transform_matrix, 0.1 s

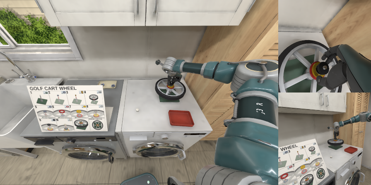R 608 -415 996, 0 -3 -100, 42 -91 3, 44, tips 15 19 124, 24 80 125, 6 75 125, -10 40 66, -21 39 60. Base. Camera 134 -26 1453, 68 -19 -71, -27 -96 0
matrix: 0.905 0.424 0.001 0.608 0.424 -0.905 -0.030 -0.415 -0.012 0.027 -1.000 0.996; gripper: 0.044; thumb: 0.015 0.019 0.124; index: 0.024 0.080 0.125; middle: 0.006 0.075 0.125; ring: -0.010 0.040 0.066; little: -0.021 0.039 0.060
base: 0.000 0.000 0.000

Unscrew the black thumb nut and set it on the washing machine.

matrix: 0.905 0.425 0.004 0.608 0.425 -0.905 -0.029 -0.420 -0.009 0.028 -1.000 0.998; gripper: 0.042; index: 0.024 0.077 0.125
